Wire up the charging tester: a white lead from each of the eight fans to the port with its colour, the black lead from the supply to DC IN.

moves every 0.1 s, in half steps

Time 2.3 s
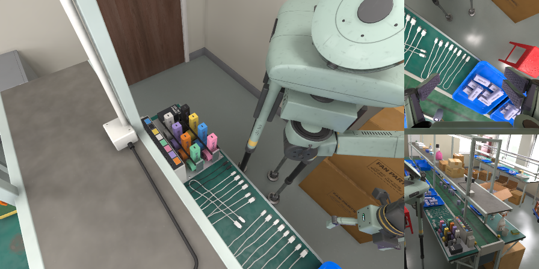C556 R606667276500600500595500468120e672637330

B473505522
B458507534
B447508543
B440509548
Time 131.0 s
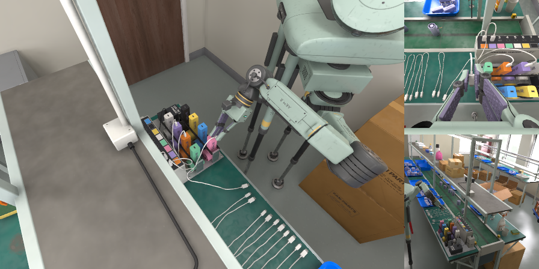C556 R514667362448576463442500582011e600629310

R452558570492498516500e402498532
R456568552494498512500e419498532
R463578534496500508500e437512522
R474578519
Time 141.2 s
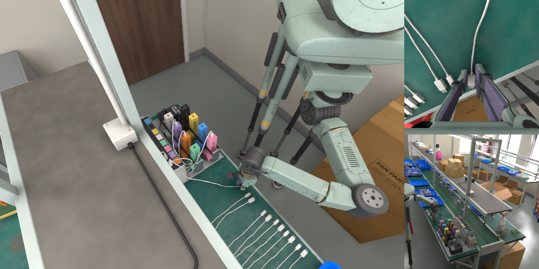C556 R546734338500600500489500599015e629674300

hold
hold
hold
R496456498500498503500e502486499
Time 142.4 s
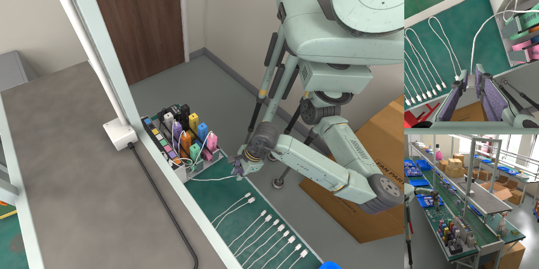C556 R535692333480598495476500597015e626656300

R452400488494488519500
R442404493494488519500
R434412501494488519500
R422426512494488519500
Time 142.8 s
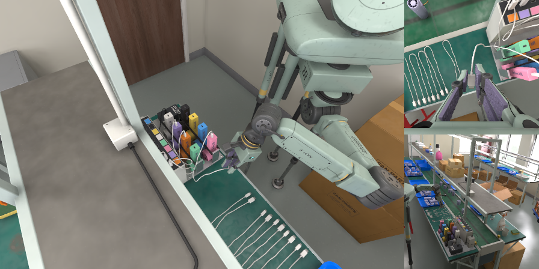C556 R523673332469594489468500595015e619646302

R415442523493488518500
R408460533493488518500e423464517
R402476539491488519500e418472520
R401492545491488519500
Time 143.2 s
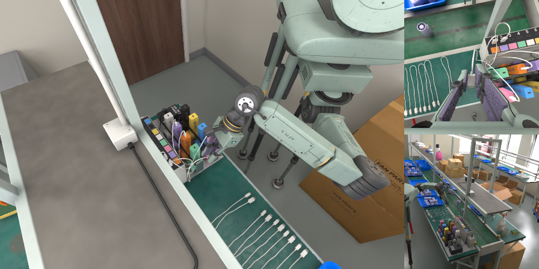C556 R505663338459589481459501591015e604638306

R401500550491488519500
R401506550491488519500
R399512549491488519500
R399520542491488519500
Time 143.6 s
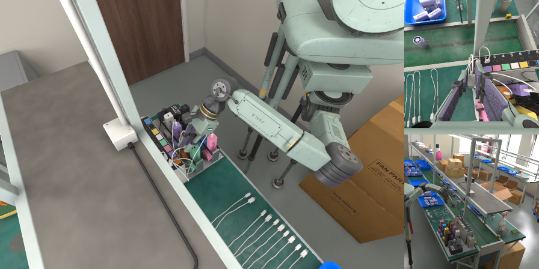C556 R484664348451582472451501587015e586632313

R399524534490488517500e408524537
R398532520490490517500e409546535
R401544510491490514500e422544535
R407554499492492513500e436536532
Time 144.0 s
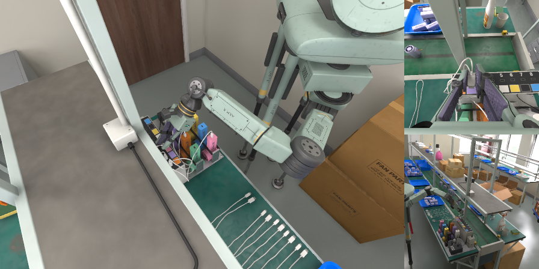C556 R463670353445575463444500583015e568638321

R419560495493494510500
R439568490
R457568492498498504500
R478546494
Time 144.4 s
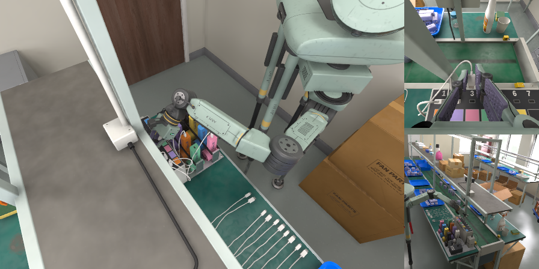C556 R449682352443571458441500581015e559645326

R493522498
hold
hold
hold
hold
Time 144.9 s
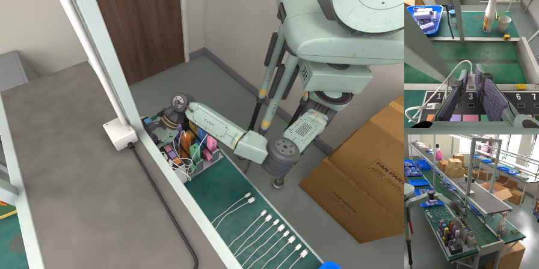C556 R448685351442570458441500581015e558647326

R500512500
R501524502
R506518505
R512500506
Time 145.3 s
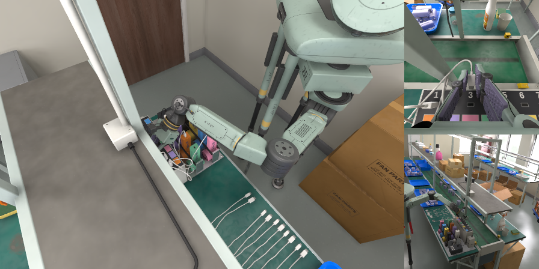C556 R449688352442570458441500581015e558648326

R517490510
R519490513
R522492516
R523494518
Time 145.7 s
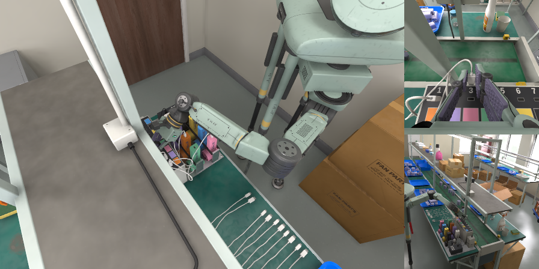C556 R452686354441569457441500581015e559647325

R522488516
R522482516
R523480518
R524486519500500500500
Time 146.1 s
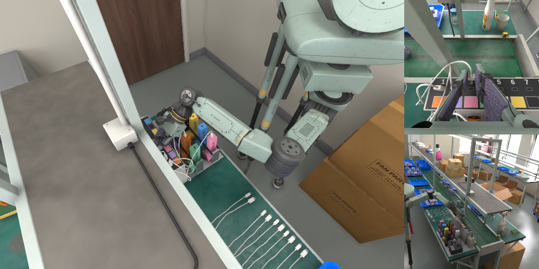C556 R456683357442570458441500581015e561645325

R523496515
R519502513498500501500
R513504508
R505502504
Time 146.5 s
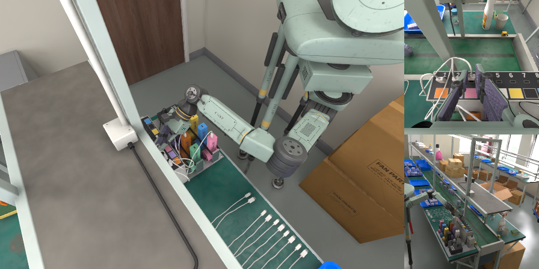C556 R460683359442569458441500581015e562644324

hold
hold
hold
R501504502504498499500
R503508500509496499500
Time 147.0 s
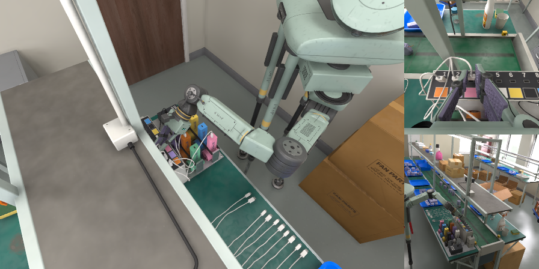C556 R460684360442571459441499580015e562644324

R503510500
R500510500
R500510500
R500510500
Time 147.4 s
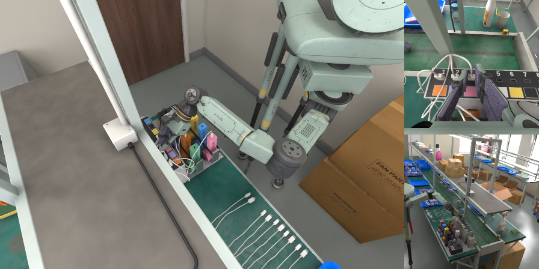C556 R460685359443571459440497580015e562645323

R499510498
R499508498502500499500
hold
hold
R498514501
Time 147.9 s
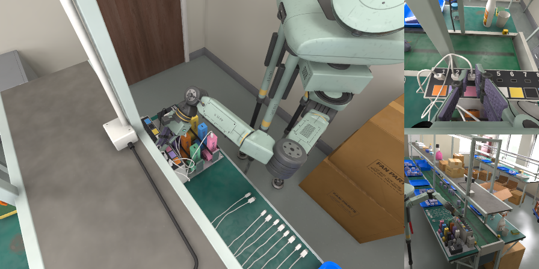C556 R460685359443571459440497580015e562646323

R498520501
R498526501
R497528500
R497532500
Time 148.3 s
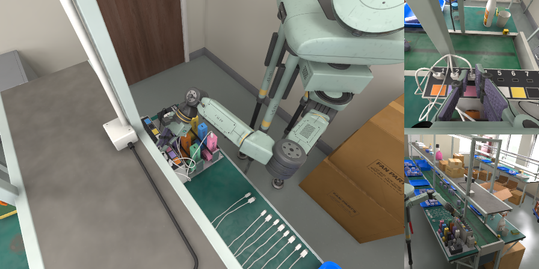C556 R460687359442571459440497580015e562646323

R500532500
hold
hold
R497516500
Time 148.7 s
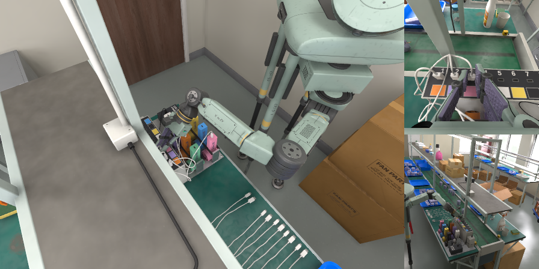C556 R460687359442570458440497580015e562647323

R497502500
R498500501
R498498501
hold
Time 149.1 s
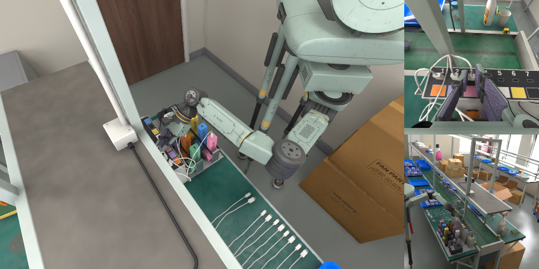C556 R460687359443572459440497580015e562646323

hold
R498502501
R498504501500500500510
hold
hold
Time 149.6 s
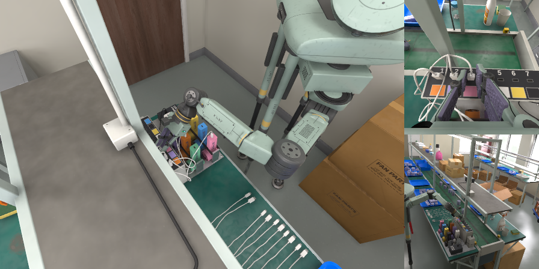C556 R460687360443572460440497580022e561646323

hold
hold
hold
R510486507
R522472513
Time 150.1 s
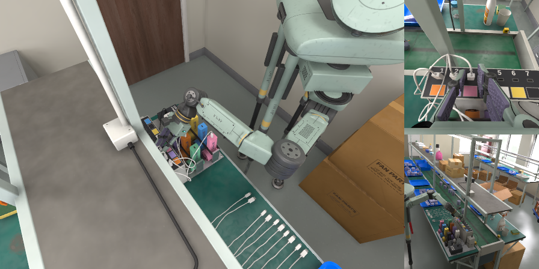C556 R460686360443572460440497580025e561646323

R533456518
R537446517502502496491
R549436509504502492500
R559434496507502490500
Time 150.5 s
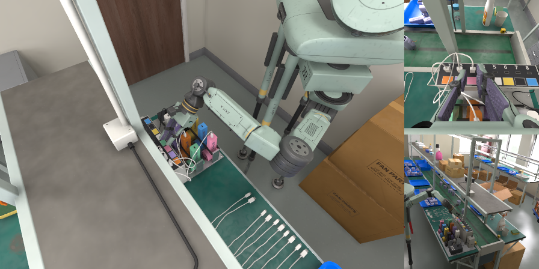C556 R468676363445574461440498580017e565640322

R576440482509502486500
R589454472513502483500
R596474465511502482500
R603490462511504482500
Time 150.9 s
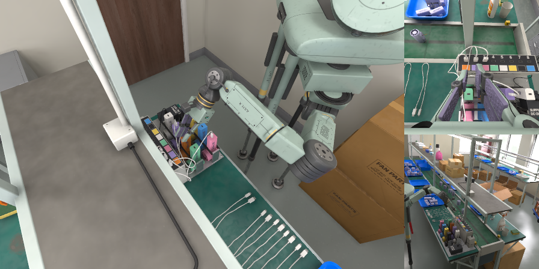C556 R486666358452581468442497581016e578636316

R606508459511504482500e577524453
R604520459511504482500e577534456
R601534458512502479500e587520463
R599546460512502479500e598508471
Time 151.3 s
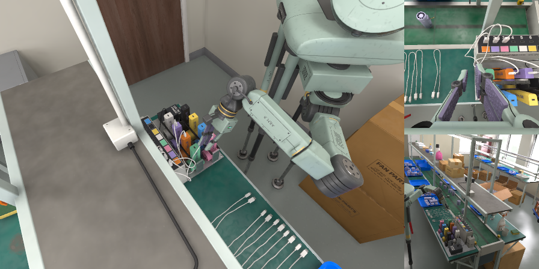C556 R507669350461589476444498583016e595641307

R595558460512502479500e594520473
R589566462511504482500e584542476
R584572463510504480500e578556478
R583576464510504480500
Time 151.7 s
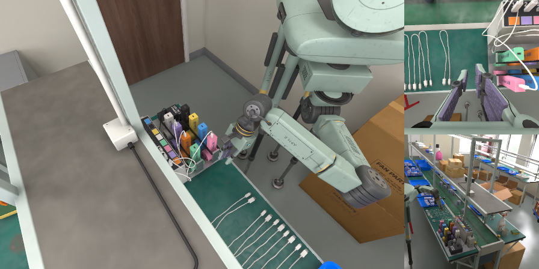C556 R525682342473595484446499584016e613648302

R580578464512502479500
R578580465512502479500e588522498
R575582467511504482500e585514505
R572582470509504481500e575530504
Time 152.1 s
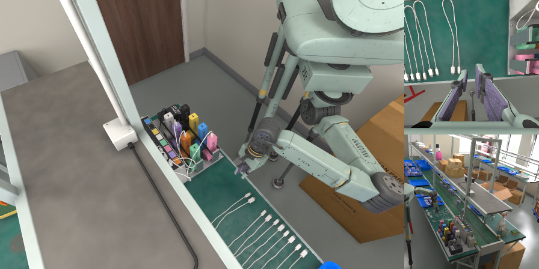C556 R542698335485599492448499585016e630655301

R563586474510502483500e555546504
R552588477510502483500e544546505
R539588482507502485500e530542503
R526582488505502489500
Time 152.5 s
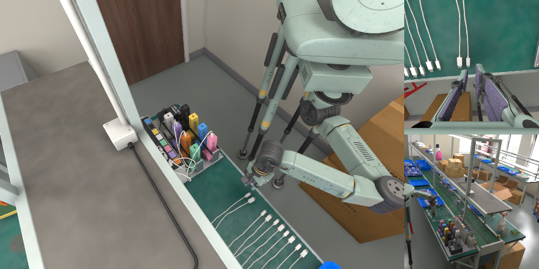C556 R553716330497600499449499586016e640665302

R512550493502502493500
R506520498
hold
hold
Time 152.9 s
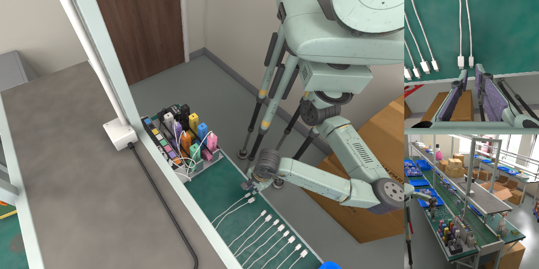C556 R555723329500600500450500587016e641668302

R483516490
R470532482
R470538482
R479534488
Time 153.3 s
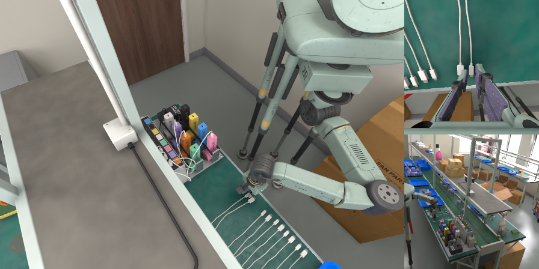C556 R550728327500600500450500587016e637670301

R488530494
R493526498
R497516500
R498508501
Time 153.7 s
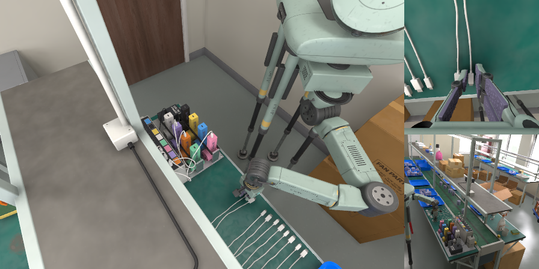C556 R548733326500600500450500587016e635672301

R498504504
R498504504
hold
hold
R500500500500500500484
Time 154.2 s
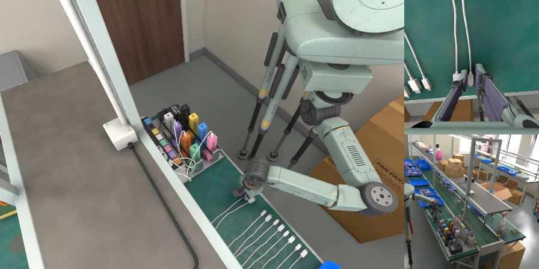C556 R548734326500600500450500587016e635673301

hold
hold
hold
hold
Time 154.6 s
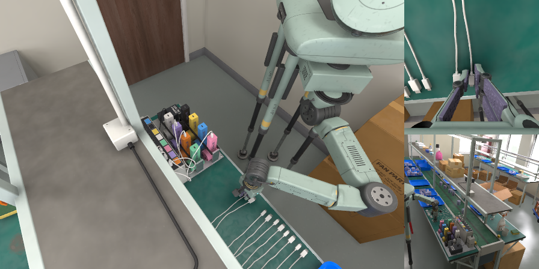C556 R548734326500600500450500587012e635673301

hold
hold
hold
hold
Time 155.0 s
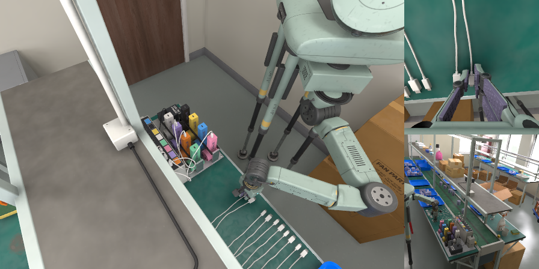C556 R548734326500600500450500587011e635673301

hold
R496454501498498504500
R490406503494498509500
R481382504492498513500e496450498
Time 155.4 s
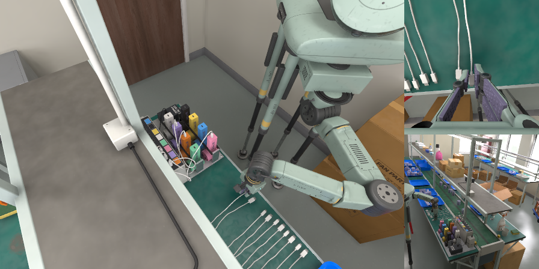C556 R547722327495600497449500586011e636668301

R474386504490498517500e492456499
R465388506489498518500
R462388508487498519500
R459390508488496521500
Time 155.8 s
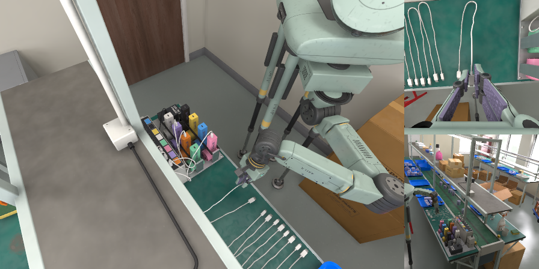C556 R540699328482598489447500585011e633658301

R456390507488496521500
R451390511488498521500
R447396516485498521500e460448507
R441404524487496522500
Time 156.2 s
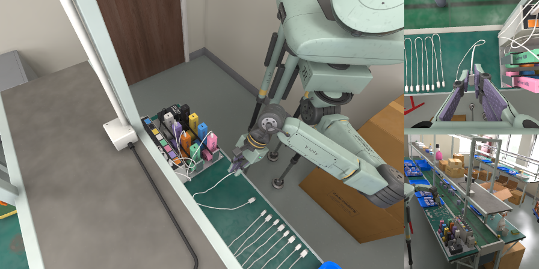C556 R529676331468593479446500584011e626646302

R432416532487496522500
R422436542485498521500
R412456552485498521500
R408480560487498522500e412462522
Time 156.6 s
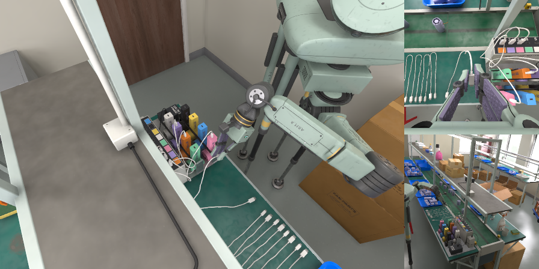C556 R513664340456585470444501583011e612634306

R407500563487498522500e405478523
R408522565487498522500e391510520
R412538562487498519500e391522523
R423558554489498515500e408524523
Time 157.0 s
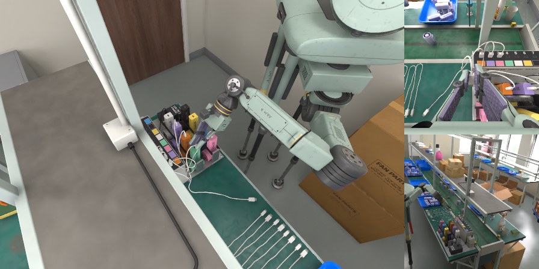C556 R494669353446575461442500581011e591634310

R435572543492498513500
R452584530494500509500
R469582518
R484556509
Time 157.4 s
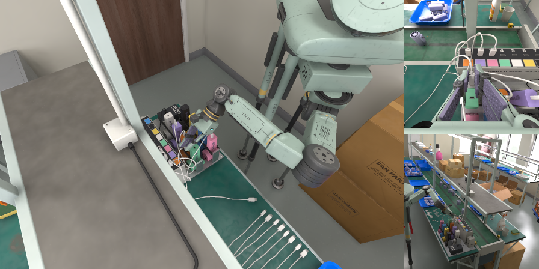C556 R485685359443570458442500581011e578639314

hold
hold
hold
hold
hold
